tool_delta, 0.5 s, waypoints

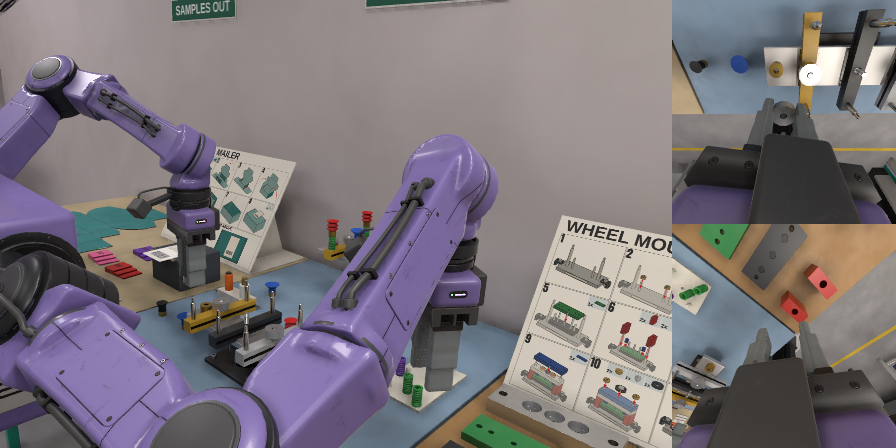R 117 305 518, 0 100 0, 18 0 -98, 38. L -232 336 841, 0 100 0, 58 0 -82, 27. Base. Camera 477, 1 27 96, 100 -4 0

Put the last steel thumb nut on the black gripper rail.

R500500500500500500500 L545581493499500371473 B500500500
